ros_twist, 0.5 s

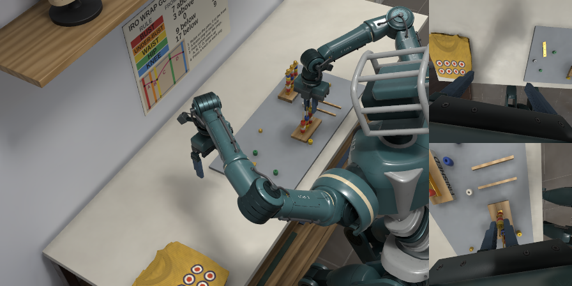R 421 -151 898, 1 0 -100, -99 -15 -1, 16. L 390 342 1087, 0 0 -100, 0 -100 0, 110. Base. Camera -439 1055 2289, 52 -46 -72, -73 -68 -10

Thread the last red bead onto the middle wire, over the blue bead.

right_twist: {linear: {x: 0.000, y: 0.000, z: 0.002}, angular: {x: 0.00, y: 0.00, z: 0.00}}
right_gripper: {position: 0.032}
left_twist: {linear: {x: 0.000, y: 0.000, z: 0.000}, angular: {x: 0.00, y: 0.00, z: 0.00}}
left_gripper: {position: 0.110}
cmd_vel: {linear: {x: 0.000, y: 0.000}, angular: {z: 0.000}}
